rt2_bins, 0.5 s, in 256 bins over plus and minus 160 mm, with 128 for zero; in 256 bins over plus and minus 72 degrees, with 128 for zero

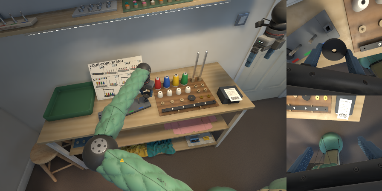R 580 -212 424, 0 0 -100, 0 -100 0, 110. L 880 256 142, 0 0 -100, -73 -69 0, 57. Base. Camera 270 464 855, 64 -19 -75, -39 -91 -11

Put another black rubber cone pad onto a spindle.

0 128 128 128 128 128 128 0 156 213 118 128 128 135 147 128 128 128
